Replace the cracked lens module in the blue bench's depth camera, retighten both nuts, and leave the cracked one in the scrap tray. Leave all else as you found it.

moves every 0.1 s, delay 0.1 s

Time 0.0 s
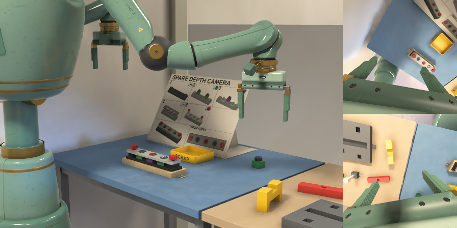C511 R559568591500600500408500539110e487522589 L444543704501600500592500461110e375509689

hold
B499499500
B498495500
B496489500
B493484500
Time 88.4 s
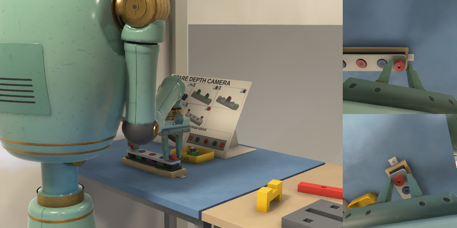C511 R496610645500600500412500452036e476570578 L465609681500600500450500586035e394543670

R500499500500500500500
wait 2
R500500500500477500500e518501495 L500500500500478500500
R500500500500454500500 L500500500500455501500
R501500500500443500500e540500492 L500500499500444501500
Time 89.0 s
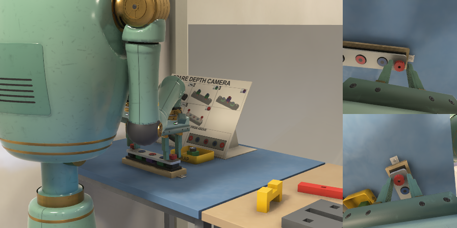C511 R496610645500600500424500435036e479570577 L465609681500600500433500574035e394543669

R501499500500443501500 L500499499500443501500
R501499500499443501500 L500500500501443500500
R500499500499442500500e536493498 L500500500501444500500
R500500500500442500500 L500500499501444500500
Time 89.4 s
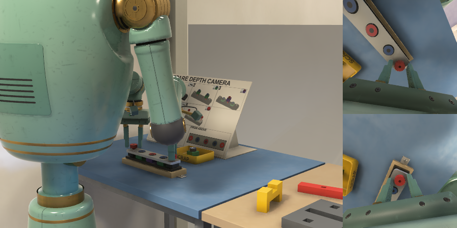C511 R497610645500600500486500401036e494570575 L465609681500600500401500512035e394545668

R500500499500443501500e518495499 L500499499500443501500
R500499500499443501500e506498500 L500499499500443501500
R500499500499443500500e501500500 L499499500500443500500
R500500500499443500500e502500500 L499500500501443500500
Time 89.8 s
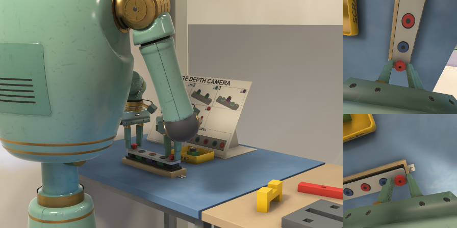C511 R497610645500600500571500430036e503567574 L465609681500600500430500428035e394547666

R500500500500443501500e501500499 L499501500501444501500
R500499500500443501500e501499499 L501500500500444501500
R500499500500443500500e499500500 L500500499500443500500
R499500500499443500500e499500500 L500499499501443500500
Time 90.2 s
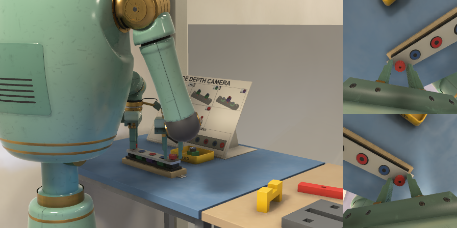C511 R497610645500600500600500505036e504567574 L465609681500600500505500400035e395549663

R499500500499443500500e499501500 L499499500501444500500
R500499500499443500500e499500500 L500499500500444500500
R500499499500443500500e501500499 L500500499500443500500
R500500500500442500500e499500499 L500500499500443501500
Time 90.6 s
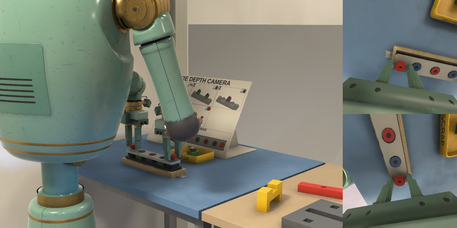C511 R497610645500600500565500576036e504567574 L465609681500600500576500435035e395552659

R500500499499442500500e500500500 L500500500500444501500
R500499500499443500500e508497501 L501500500501444500500
R500500500499447500500 L500500500501447500500
R500500500500466500500 L500500499500466500500
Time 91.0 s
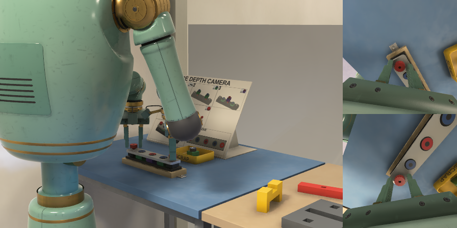C511 R497610645500600500488500599036e505567574 L465609681500600500599500510035e397554655

R500500500500487501500 L500499499500487500500
R500499500500498501500
R500499500500500500465 L499500500500500500465
hold
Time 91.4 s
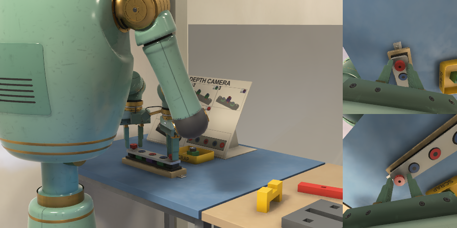C511 R497610645500600500467500594036e509565574 L465609681500600500595500531032e398555652

L500500500
hold
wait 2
R500500500500523500500 L500500500500524500500
R499500500500546500500 L500500500500547500500
